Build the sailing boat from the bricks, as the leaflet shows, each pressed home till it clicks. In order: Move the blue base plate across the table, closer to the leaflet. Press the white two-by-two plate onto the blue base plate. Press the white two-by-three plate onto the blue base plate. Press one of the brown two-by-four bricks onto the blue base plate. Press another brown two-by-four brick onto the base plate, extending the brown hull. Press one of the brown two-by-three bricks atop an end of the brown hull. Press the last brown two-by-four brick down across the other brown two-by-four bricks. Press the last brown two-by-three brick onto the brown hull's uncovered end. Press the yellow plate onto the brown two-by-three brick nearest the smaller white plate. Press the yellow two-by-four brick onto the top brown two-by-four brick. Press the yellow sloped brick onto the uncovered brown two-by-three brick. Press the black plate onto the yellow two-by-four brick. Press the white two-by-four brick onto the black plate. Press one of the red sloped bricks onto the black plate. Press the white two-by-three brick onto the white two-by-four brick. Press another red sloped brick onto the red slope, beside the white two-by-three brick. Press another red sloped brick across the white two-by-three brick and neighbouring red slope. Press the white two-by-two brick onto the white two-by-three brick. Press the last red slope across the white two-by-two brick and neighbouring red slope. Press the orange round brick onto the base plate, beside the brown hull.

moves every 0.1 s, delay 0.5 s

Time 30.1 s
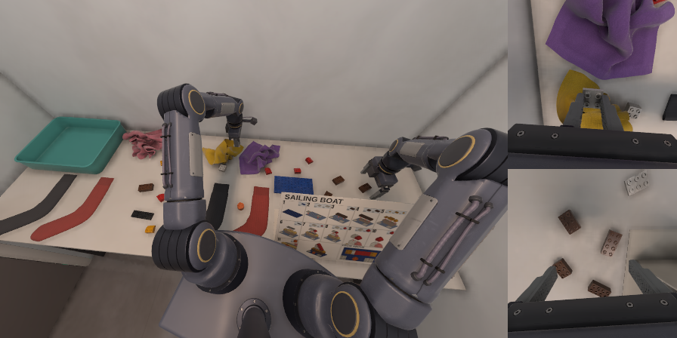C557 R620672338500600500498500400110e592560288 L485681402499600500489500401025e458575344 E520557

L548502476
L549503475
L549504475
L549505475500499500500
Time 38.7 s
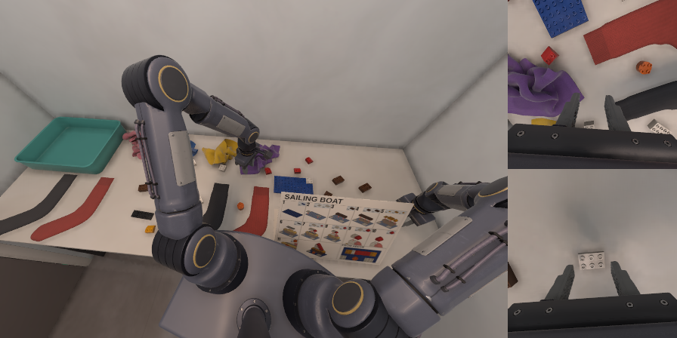C557 R654694310500600500531500405055e616575277 L494671359500600500445500416038e456552327 E520557

R499513500
R499507499
hold
R499499499
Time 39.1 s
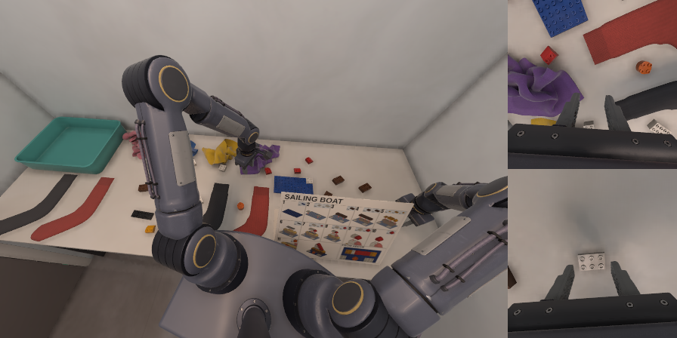C557 R653698311500600500531500405055e617577278 L494671359500600500445500416038e456552327 E520557

hold
R499499499500500500460
R499499499500500500460
R500499500500500500460
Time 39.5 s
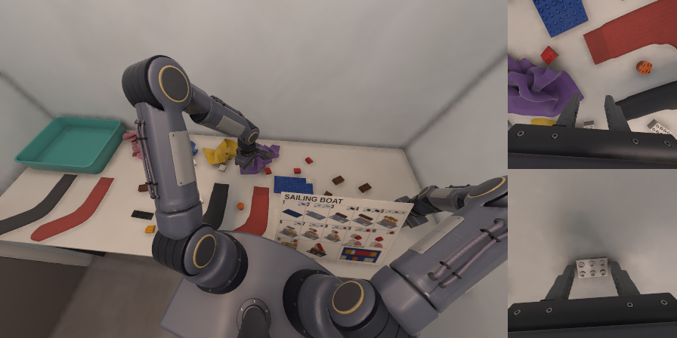C557 R653702311500600500531500405055e618580279 L494671359500600500445500416038e456552327 E520557

R500499500
R499499499500500500460
R499499499500500500490
R499499499500500500490
R499499499500500500490
R499498500
R500491500
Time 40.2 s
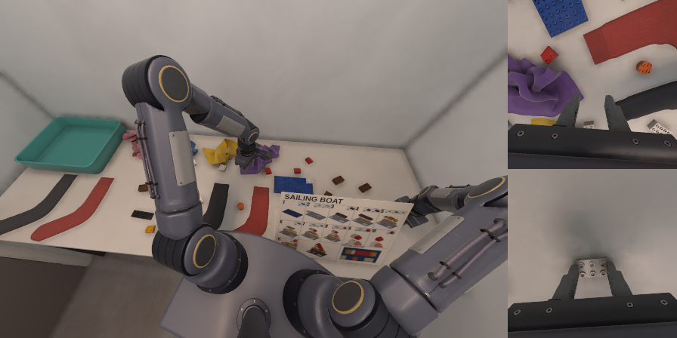C557 R653702311500600500531500405041e618580279 L494671359500600500445500416038e456552327 E520557

R499482502e498489494
R495477511500497500500
R489476523500494500500
R479478535500491500500
R471483540500488500500
R464488540500487500500
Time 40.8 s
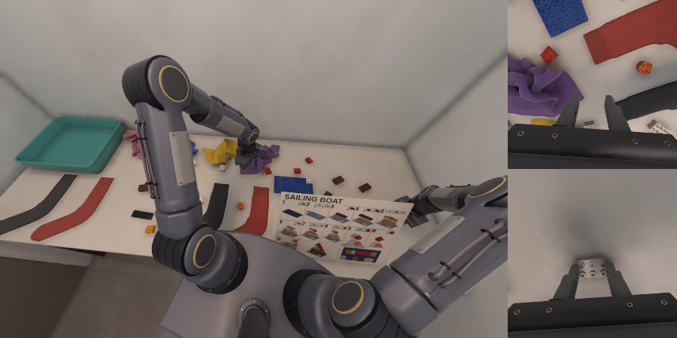C557 R653699311500600500531500405041e618578277 L494671359500600500445500416038e456552327 E520557

R461491537500487500500
R459492536500487500500
R458494533500487500500
R455495531501487500500
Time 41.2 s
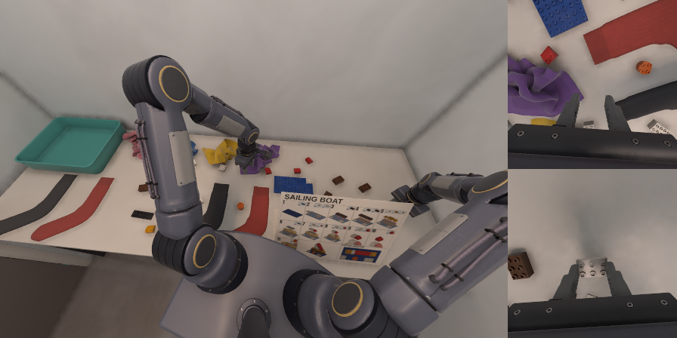C557 R647690323500600500541500409041e612574282 L494671359500600500445500416038e456552327 E520557

R452496530501487500500
R453497527500487500500
R452498525500487500500
R450499523500487500500
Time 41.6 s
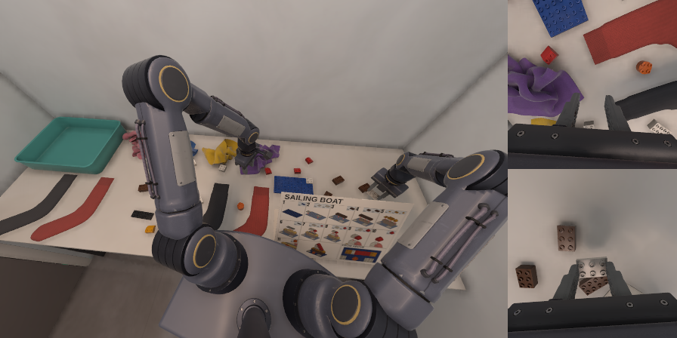C557 R630686339500600500559500419041e603573290 L494671359500600500445500416038e456552326 E520557

R449500521500487500500
R447500519500487501500
R448501517501487501500
R448502513501487500500
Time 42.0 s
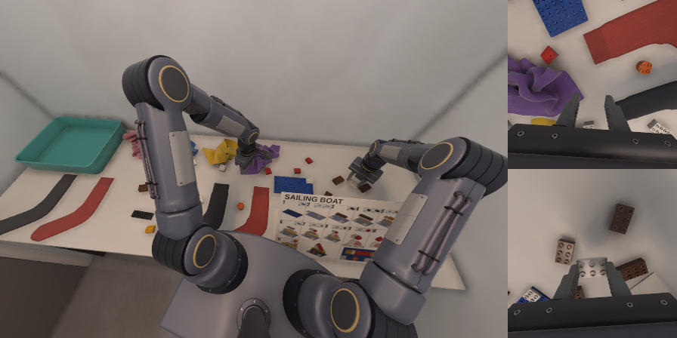C557 R610685352500600500574500432041e593573297 L494671359500600500445500416038e456552326 E520557

R447502511500487500500
R446504509500487500500
R446506506500488500500
R445508503500487500500
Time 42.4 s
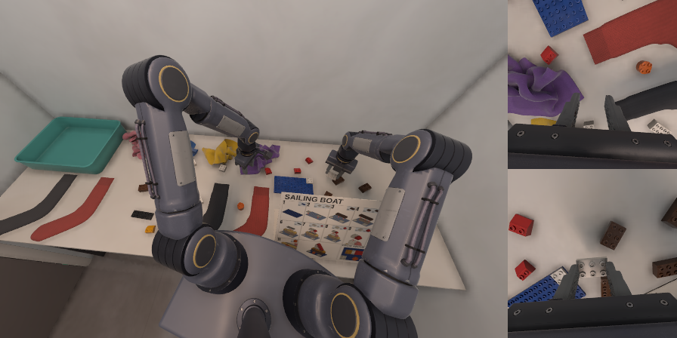C557 R587685361500600500586500448041e582574303 L495671359500600500445500416038e456552326 E520557

R447509499500487500500
R453512496501488500500
R462514493500490500500
R474515492500493501500
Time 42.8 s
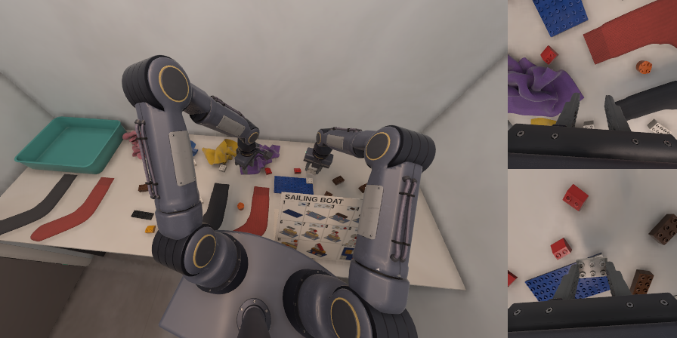C557 R564687366500600500594500466041e570577308 L495671359500600500445500416038e456552326 E520557

R486513493500496501500
R495507495500498500500
hold
hold
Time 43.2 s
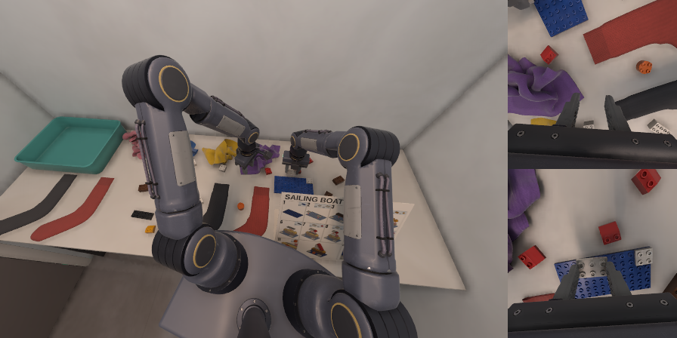C557 R543692366500600500599500484041e558580311 L495671359500600500445500416038e456552326 E520557

hold
hold
hold
R502500499
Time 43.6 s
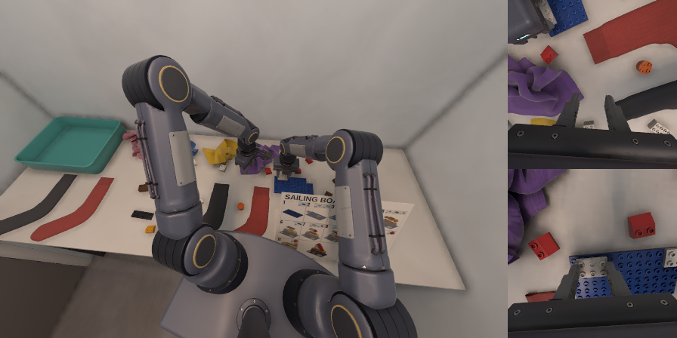C557 R537697364500600500599500490041e556582312 L495671359500600500445500416038e456552326 E520557

hold
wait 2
R500502499
R499505499
R500505499
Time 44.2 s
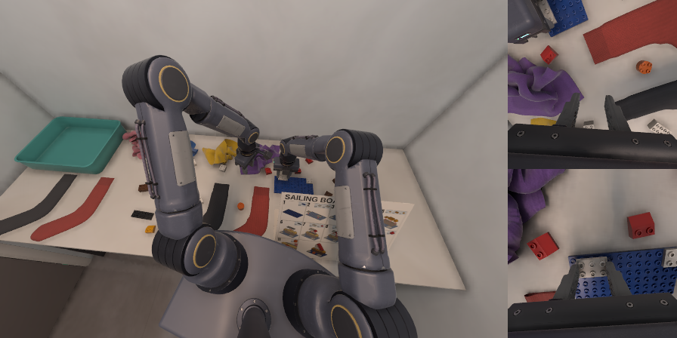C557 R537697364500600500599500490041e556582312 L495671359500600500445500416038e456552326 E520557

R500503499
R501502498
R501503497
R501508497
R501512497
